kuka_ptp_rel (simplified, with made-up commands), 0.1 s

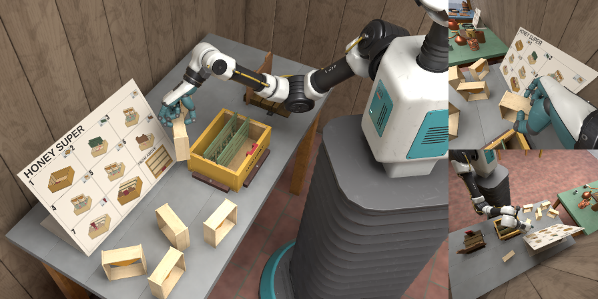R joints 24 23 103 47 -84 18, 542 -238 218, -3 49 -87, 100 7 1, 20, tips 17 22 107, 17 69 108, 6 44 67, -10 41 59, -22 41 53. Torso joints 402. Base. Camera 508 673 1163, -7 -65 -76, -99 11 0

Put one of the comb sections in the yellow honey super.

PTP_REL {A1 -2.60, A2 0.45, A3 3.30, A4 -2.86, A5 0.84, A6 4.69}
GRIP(4.5)
SET_little({little_x 0.8, little_y 0.0, little_z -1.0})
